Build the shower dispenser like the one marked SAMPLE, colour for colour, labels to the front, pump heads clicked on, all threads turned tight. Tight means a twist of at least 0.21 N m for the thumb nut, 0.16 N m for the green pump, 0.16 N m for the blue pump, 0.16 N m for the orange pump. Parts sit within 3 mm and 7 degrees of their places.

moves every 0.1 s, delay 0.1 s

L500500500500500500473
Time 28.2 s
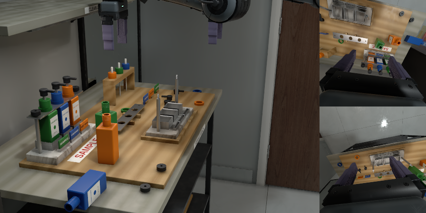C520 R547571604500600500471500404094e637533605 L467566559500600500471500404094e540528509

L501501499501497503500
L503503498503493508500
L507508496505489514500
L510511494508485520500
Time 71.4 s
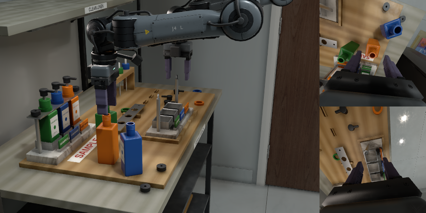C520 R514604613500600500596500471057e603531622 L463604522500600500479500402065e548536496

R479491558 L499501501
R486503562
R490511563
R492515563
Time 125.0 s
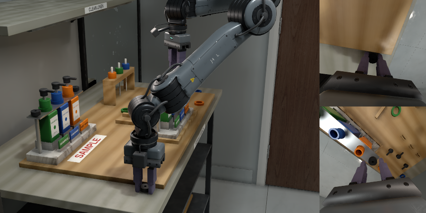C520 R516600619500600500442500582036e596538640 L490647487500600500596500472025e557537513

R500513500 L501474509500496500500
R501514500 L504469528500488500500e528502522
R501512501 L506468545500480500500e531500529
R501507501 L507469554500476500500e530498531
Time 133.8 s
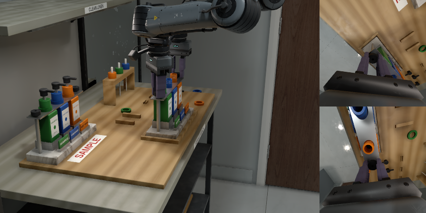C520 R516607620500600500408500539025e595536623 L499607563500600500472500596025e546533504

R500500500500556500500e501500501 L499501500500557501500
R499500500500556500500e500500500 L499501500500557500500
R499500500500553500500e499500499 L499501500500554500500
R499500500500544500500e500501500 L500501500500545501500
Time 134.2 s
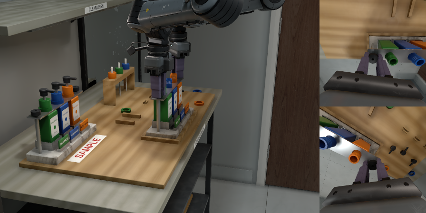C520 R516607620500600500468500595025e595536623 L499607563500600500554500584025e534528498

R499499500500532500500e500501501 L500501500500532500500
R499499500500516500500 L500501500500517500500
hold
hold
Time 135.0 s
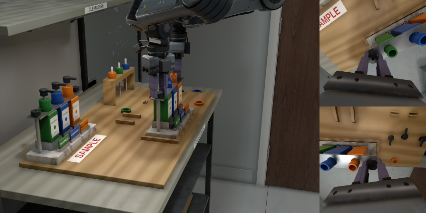C520 R516607619500600500507500600034e595536623 L499607563500600500582500558034e528525495

R501501501500499500500
R501501501500488500500 L500500500500489500500
R500500500500474500500 L500500500500474500500
R500500500500460500500 L500500501500460500500
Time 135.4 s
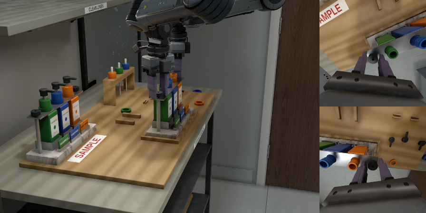C520 R516607620500600500494500600035e595536624 L499607563500600500574500567035e529525496

R501500500500450500500 L500500500500450500500e521511507
R501501500500445500500 L500500500500445500500
R501500500500444500500 L501501500500444500500
R500500500499444500500 L500500500500443500500e528513514
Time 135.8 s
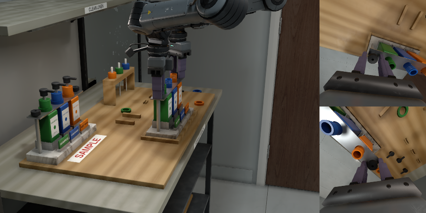C520 R516607619500600500426500568035e598537632 L499607563500600500507499600035e537529499

R500500500499444500500 L500500500500443500500
R501500500500444500500 L500501500499444500500e532512519
R500500500499444501500 L499500500499444500500
R500500501499444500500 L501500500500444500500
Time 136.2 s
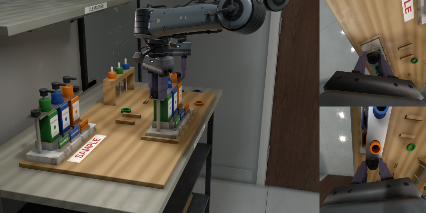C520 R516607620500600501401500488035e602538637 L499607563500600500429500570035e550535506

R500500500500444500500 L501500499499444501500
R499500499500444500500 L499500499499444501500
R500500500500444500500 L499499501500444500500
R500500500499444500500 L500499500500444500500
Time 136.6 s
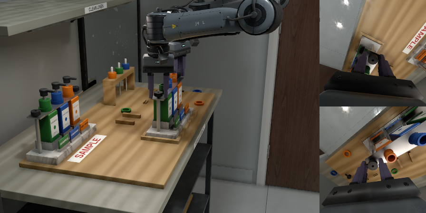C520 R516607620500600501444500417035e603538640 L499608563500600500400500491035e562537512

R500500500499444500500 L500500500500445501500
R500500499500444500500 L500500500500444501500
R500500500500444500500 L500500500500444500500
R500500501500444500500 L500500501500444500500
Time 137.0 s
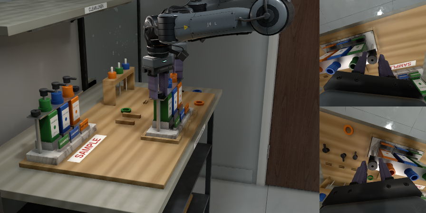C520 R516607619500600500526500403035e602538642 L499607563500600500441500419035e570537514

R499500500500444500500e485499508 L499500500500444501500
R499500499500444500500 L499500500500444500500
R500500500500444499500 L500500500500444500500
R501500500500444499500 L500500500499444500500
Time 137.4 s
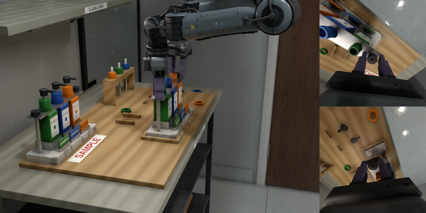C520 R516607620500600500594500467035e594537647 L499607563500600500533500406035e575537516

R500500499500444500500 L500500499499444500500
R499500500500444500500 L499500500500444500500
R500500501500444499500 L500500501500444500500
R500500500500444499500 L500500500500444501500
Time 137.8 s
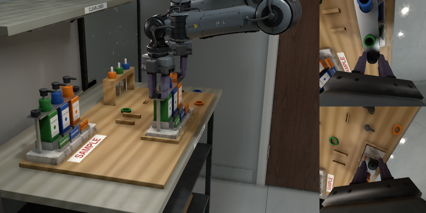C520 R516607619500600500592500540035e588535653 L499608563501600500589500454035e575537518

R500500500500444500500 L500500500499444501500
R500500500499444500500 L500500500499444500500
R500500500499444499500e480488520 L499500500500444500500e496501511
R500500500500444499500 L500500500500444500500
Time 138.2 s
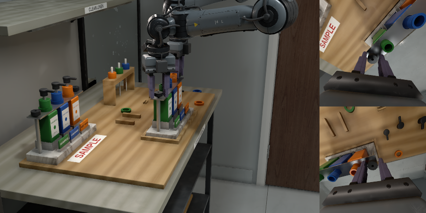C520 R516607620500600500529500596035e577530664 L499607563500600500593500537035e574537522

R500500500500445500500 L500500499500444500500
R499500501500452500500 L500500501500451500500
R500500501500462500500 L500500500500462499500
R501500498499477500500 L500500499499478500500
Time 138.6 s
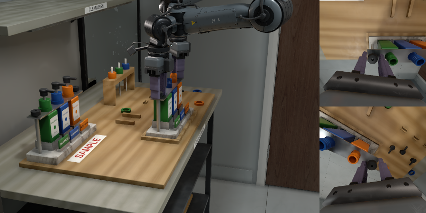C520 R516607620500600501454499589035e569525671 L499607563500600501540499592035e573537530

R500500499499491500500 L500500499499492500500
hold
hold
R500500500500501500465 L500500500500500500465
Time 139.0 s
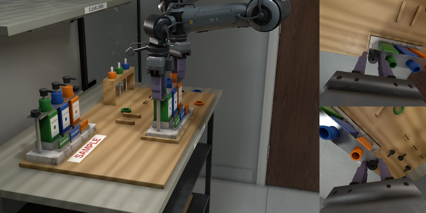C520 R516607620500600500442500581035e567523672 L499607563500600500527500596035e572537532

hold
hold
hold
hold
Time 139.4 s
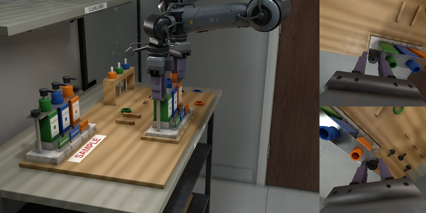C520 R516607620500600500443500582034e567523672 L499607563500600500527500596034e572537532

hold
L499500500500501500500
R500500500500511500500e506505495 L499500500500512500500e501501491
R500500500500526500500 L499500500500526500500
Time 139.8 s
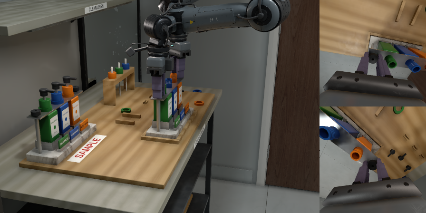C520 R516607620500600500444500583025e567523672 L499607563500600500530500595026e572537532

R500500500500540500500 L500500499500540500500
R500500500500550500500 L500500500500551500500
R500500500500555500500e518513482 L500500500500556500500
R500500500500556500500 L500500500500557500500
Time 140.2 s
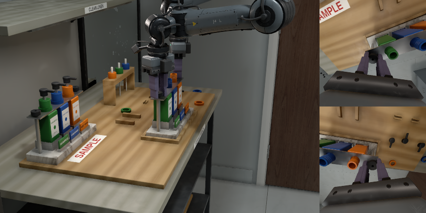C520 R516607619500600500506500600025e573527668 L499607563500600500581500559025e573537525

R500500500500557500500 L500500500500558500500
R500500500500557500500 L500500500500558500500
R500500500500557500500e523512474 L500500500500557500500
R500500500500556500500 L501500500500557500500
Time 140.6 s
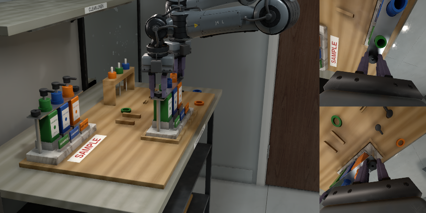C520 R516607619500600500580500561025e581533659 L499607563500600500597500477025e575537519

R500500500500556500500 L501500500500557500500
R500500500500557500500 L501500500500557500500
R500500500500556500500 L501500500500557500500
R500500500500556500500 L501500500500557500500
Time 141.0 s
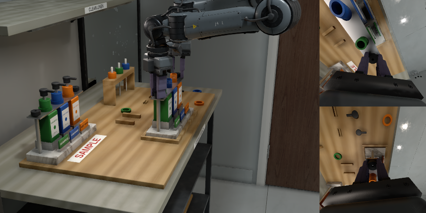C520 R516607619500600500598500479025e591537649 L499607563500600500546500411025e575537516

R500500500500556500500 L501500500500557500500
R500500500500557500500 L501500499500557500500
R500500500500556500500 L501500499500557500500
R500500500500556500500 L501500499500557500500e487500496
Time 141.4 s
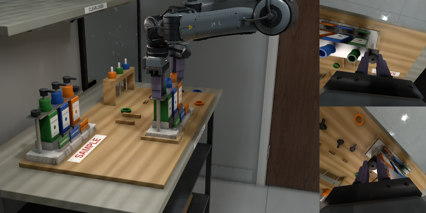C520 R516607620500600500548500412025e598538644 L499607563500600500462500407025e573537515

R500500500500556500500 L501500499500557500500
R500500500500556500500 L501500499499557500500
R500500500500556500500 L501500499499557500500
R500500500500556500500 L500500499499557500500
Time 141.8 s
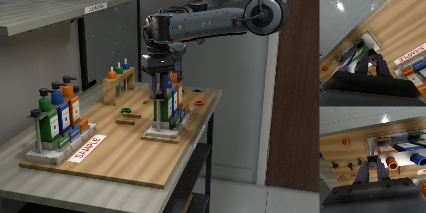C520 R516607620500600500465500406025e602538641 L499607563500600500405500468025e567537513

R500500500500556500500 L500500499499557500500
R500500500500556500500 L500500499500556500500
R500500500500556500500 L500500499500556500500
R500500500500556500500 L499500499500557501500
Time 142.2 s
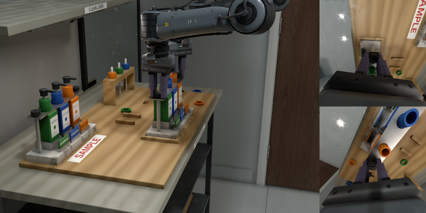C520 R516607620500600500406500466025e603538638 L499608563500600500414500551025e557536510

R500500500500556500500 L499500499500557501500
R500500500500556500500 L499500499500557501500e468488481
R500500500500556500500 L499500499500557501500
R500500500500556500500 L499500500500557501500
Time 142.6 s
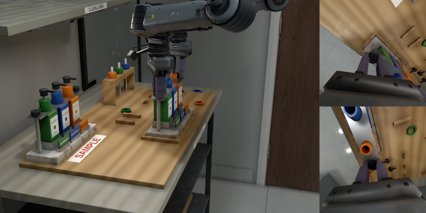C520 R516607620500600500413500549025e601538635 L499608563500600500483500599025e543532502

R500500500500556500500 L499500500500557500500e475487488
R500500500500556500500e491497484 L499500500500556500500
R500500500500549500500 L499500500500549500500
R500500500500539500500 L499500500500539500500
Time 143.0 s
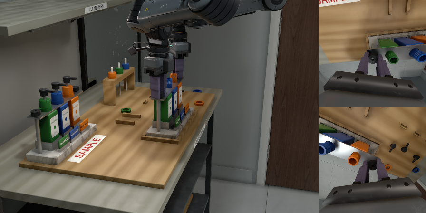C520 R516607620500600500478500598025e597537628 L499608563500600500562500578025e531527496

R500500500500523500500 L499500500500523500500
R500500500500508500500 L499500500500509500500
hold
hold
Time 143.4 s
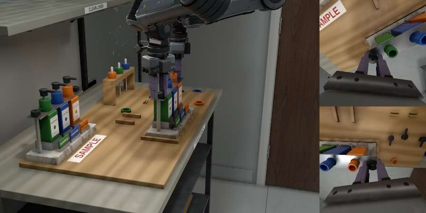C520 R516607620500600500507500600025e595536622 L499608563500600500582500557025e527524495

R500500500500500500510 L499500500500499500510
hold
hold
hold
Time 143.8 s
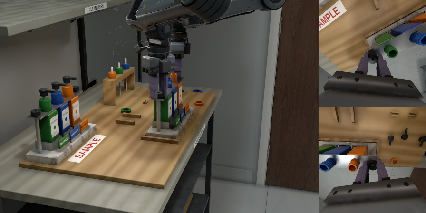C520 R516607620500600500507500600027e595536622 L499608563500600500582500558034e527524495

hold
L501500501
R500499500500494500500 L501500501500495500500
R500499500500481500500 L500500500500482500500
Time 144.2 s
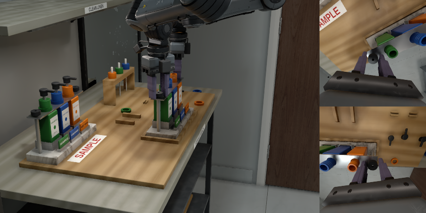C520 R516607619500600500506500600035e595536622 L499608563500600500581500558035e527524495

R500500501500467500500 L500500500500467500500e514508503
R500500500500454500500 L501500500500454500500
R500500500500447500500 L501501501500447500500
R500500500500444500500 L500501500500444500500e525513510
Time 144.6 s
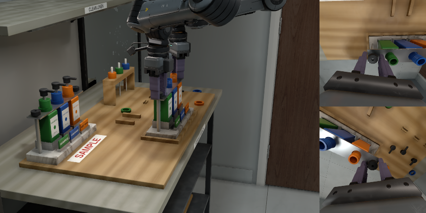C520 R516607620500600500451500587035e597537629 L499608563500600500538500592035e532527497

R500500500499444500500 L500500500500443500500
R501500500499444500500 L501500500500444500500e529513515
R500500500500444500500 L499500500499444501500
R500500500500444500500 L500500500499443500500
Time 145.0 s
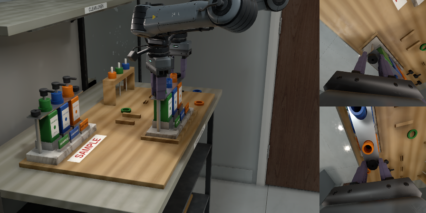C520 R516607620500600500402500520035e601538635 L499608563500600500455500589035e543532502

R500500500499444500500 L500500500500444500500
R500500500499444500500 L500500500500444500500
R500500500500444500500 L500500499500444500500
R500500500500444500500 L500500500500444501500
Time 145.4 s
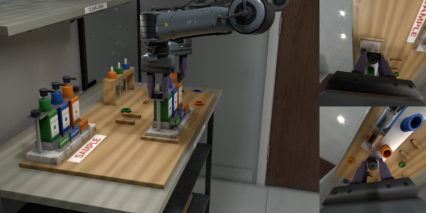C520 R516607620500600500428500431035e603538640 L499608563501600501401501513035e560537511

R499500500499444500500 L500500500499444501500
R500500499499444500500 L500499500499444500500
R500500500500444500500 L500499501500445500500
R500500500500444500500 L500500500500445501500
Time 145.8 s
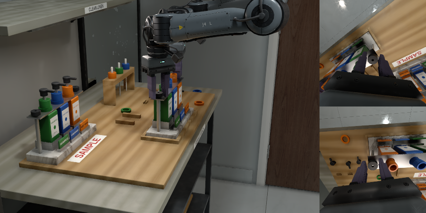C520 R516607620500600500505500400035e602538642 L499608563501600500425500434035e569537514

R499500500500444500500 L499500500500444501500
R500500500500444500500e486499508 L499500500500444500500
R500500500500444500500 L499500500500444500500
R499500500500444500500 L500500500500444500500
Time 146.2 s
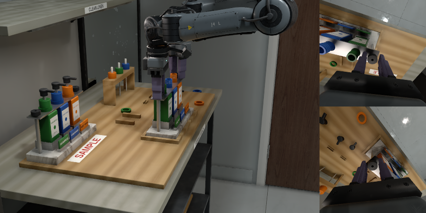C520 R516607620499600500579501439035e597537646 L499608563500600500502500400035e574537515

R500500499500444499500 L501500500500444500500
R500500500500444499500 L500500500499444501500
R500500500500444500500 L499500500499444501500
R500500500500444500500 L499500500500444500500
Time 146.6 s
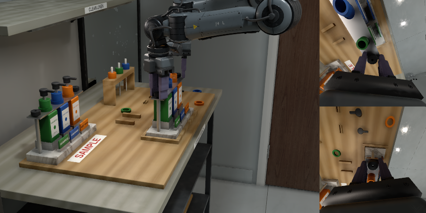C520 R516607620500600500600500509035e590536650 L499608563500600500569500428035e575537516

R500500501500444499500 L500500500500444500500
R500500501500444499500 L500500500500444500500
R500500500500445500500 L499500500500444500500
R501500500500444500500e481488520 L500500500499444500500
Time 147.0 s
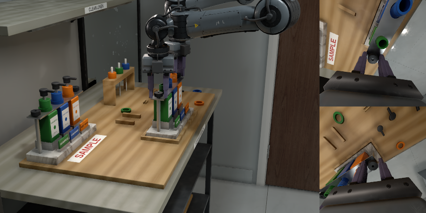C520 R516607620500600501558500581035e580532661 L499608563500600501600500505035e575537520

R500500500500444499500 L500500500499444500500
R500500499499444499500 L500500499500443500500
R499500500499448500500 L500500500500447500500e497500515
R500500501500456500500 L501500500499457500500
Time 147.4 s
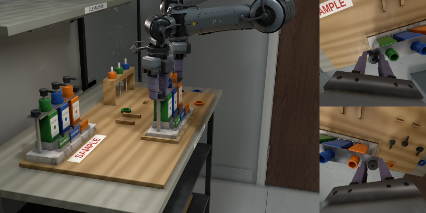C520 R516607620500600500477500597035e571526669 L499608563500600501561499579035e574537527

R500500499500468500500 L500500499499469500500
R500499499500485500500 L499500500500485500500
hold
hold
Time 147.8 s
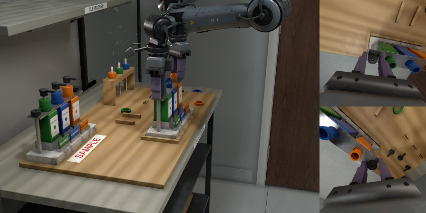C520 R516607620500600501442499582035e567523673 L499608563500600500527500596035e573537532

hold
R500500500500500500465 L500500500500500500465
hold
hold
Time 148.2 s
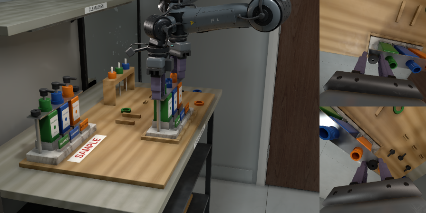C520 R516607620500600500442500582035e567523673 L499608563500600500527500596035e573537532

hold
R500500500
hold
R500500500499505500500 L500500499500505500500
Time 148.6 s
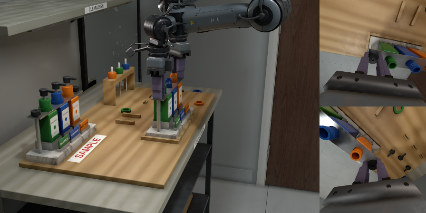C520 R516607620500600500442499582025e567523673 L499608563500600500527500596026e573537532

R500500500499519500500e508506494 L500500499500519500500
R500500500500533500500 L500500499500533500500
R499500500500546500500 L500500499500546500500
R499500500500554500500 L500500500500554500500
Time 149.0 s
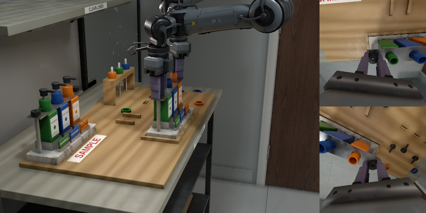C520 R516607620500600500475500597025e570525671 L499608563500600500559500581026e573537529

R499500500500556500500e520514482 L500500500500557500500
R499500500500556500500 L500500500500558500500
R499500500500556500500 L500500500500558500500
R499500500500556500500e523512477 L500500500500557500500
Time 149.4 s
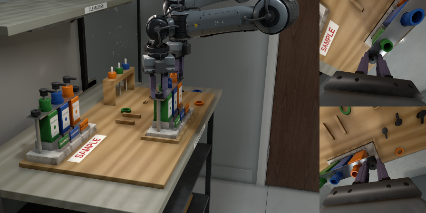C520 R516607619500600500556500583025e577531663 L499608563500600500600500509025e575537522

R499500500500556500500 L500500500500557501500
R500500500500557500500 L500500500500558501500
R500500500500557500500 L500500500500558500500
R500500500500556500500 L500500500500557500500
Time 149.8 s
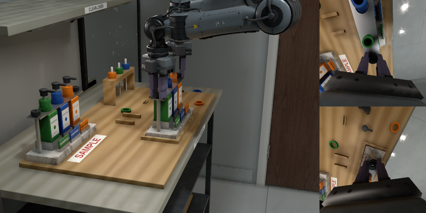C520 R516607619500600500599500511025e587535652 L499608563500600500571500430025e575537517

R500500500500556500500 L500500500500557500500
R500500500500556500500 L500500500500557500500
R500500500500556500500 L500500499500557500500
R500500500500556500500 L501500499500557500500
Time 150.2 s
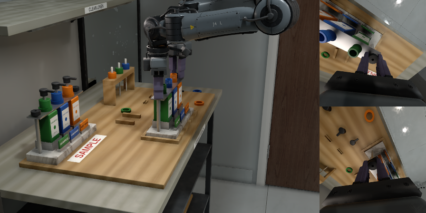C520 R516607619500600500573500432025e596537646 L499608563500600500494500400025e574537515

R500500500500556500500 L501500499500558500500
R500500500500556500500 L500500499500558500500e486501496
R500500500500556500500 L500500499500557500500
R500500500500556500500 L500500499500557500500
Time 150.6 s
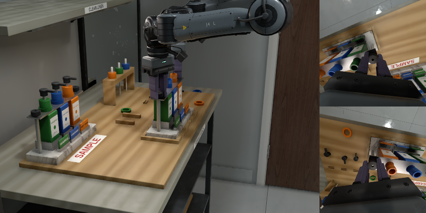C520 R516607620500600500496500400025e601538642 L499608563500600500420500440025e569537514

R500500500500556500500 L500500499500557500500
R500500500500556500500 L500500499500557500500
R500500500500556500500 L500500499500558500500
R500500500500556500500 L500500499500557501500
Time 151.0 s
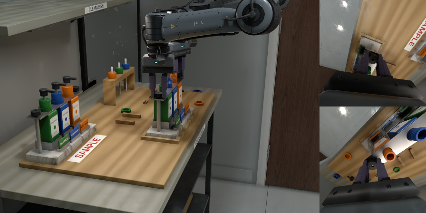C520 R516607620500600500422500438025e603538640 L499608563500600500402500521025e561537512

R500500500500556500500 L499500499500557501500
R500500500500556500500 L499500499500557501500
R500500500500556500500 L499500499500558501500
R500500500500556500500 L499500499500557501500
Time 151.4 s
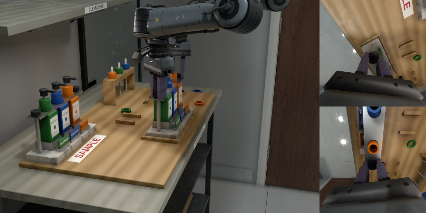C520 R516608620500600500402500519025e602538637 L499608563500600500452500588025e547534504

R500500500500556500500 L499500500500557501500e472487485
R500500500500556500500 L499500500500557500500
R500500500500556500500e492498483 L499500500500557500500
R500500500500553500500 L499500500500554500500
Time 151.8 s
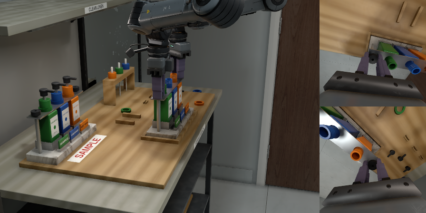C520 R516608620500600500450500586025e599537631 L499608563500600500535500594025e534528498

R500500500500544500500 L499500500500545500500
R500500500500531500500 L499500500500532500500
R500500500500515500500 L499500500500516500500
R500500500500504500500
